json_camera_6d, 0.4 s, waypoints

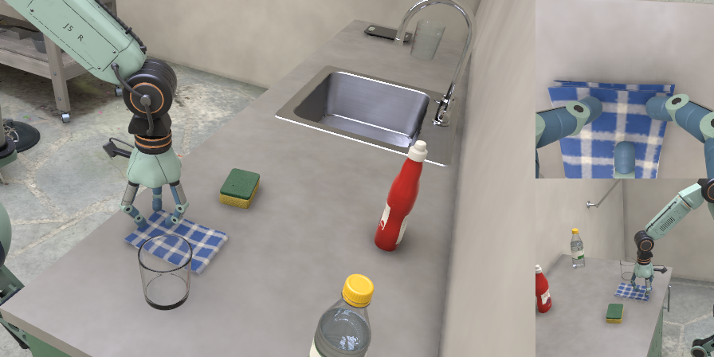R -207 67 800, -11 82 56, 77 -29 57, 40, tips 0 -29 147, 25 14 147, -23 13 146. Camera 1469, 11 -82 -56
{"arm": {"position": [-0.207, 0.067, 0.800], "rotation": [-0.629, -0.496, 0.599, 0.770, -0.287, 0.571], "gripper": 0.040, "thumb": [0.000, -0.029, 0.147], "index": [0.025, 0.014, 0.147], "middle": [-0.023, 0.013, 0.146]}}

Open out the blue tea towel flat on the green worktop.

{"arm": {"position": [-0.202, 0.071, 0.817], "rotation": [-0.668, -0.480, 0.568, 0.736, -0.312, 0.601], "gripper": 0.040, "thumb": [0.000, -0.028, 0.146], "index": [0.024, 0.014, 0.146], "middle": [-0.024, 0.014, 0.147]}}
